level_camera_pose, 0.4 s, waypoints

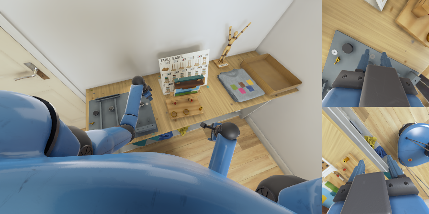R 309 704 205, 8 97 24, -22 25 -94, 66. L -90 766 510, 21 97 14, 56 -1 -83, 36. Base. Camera 1593, 0 88 48, 100 0 0
R577676301508597524478525406066 L477691377521597514556499417036 B500500500

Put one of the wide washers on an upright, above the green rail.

L473704375517598512559500419036
